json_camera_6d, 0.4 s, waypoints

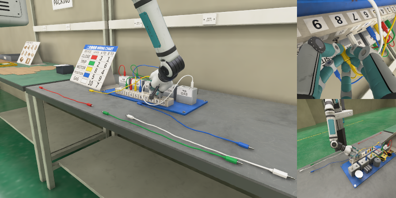R 37 -56 942, -20 27 94, -10 -96 25, 14, tips 0 -22 144, 11 -4 147, 7 9 145, -7 9 145, -10 -4 146. Camera 302, 2 -96 -29
{"arm": {"position": [0.037, -0.056, 0.942], "rotation": [-0.975, 0.046, -0.219, -0.102, -0.963, 0.250], "gripper": 0.014, "thumb": [0.000, -0.022, 0.144], "index": [0.011, -0.004, 0.147], "middle": [0.007, 0.009, 0.145], "ring": [-0.007, 0.009, 0.145], "little": [-0.010, -0.004, 0.146]}}

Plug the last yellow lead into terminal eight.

{"arm": {"position": [0.037, -0.048, 0.944], "rotation": [-0.974, 0.049, -0.220, -0.105, -0.962, 0.252], "gripper": 0.013, "thumb": [0.000, -0.003, 0.133], "index": [-0.023, 0.007, 0.118], "middle": [-0.011, -0.016, 0.120], "ring": [0.012, -0.017, 0.120], "little": [0.021, 0.007, 0.119]}}
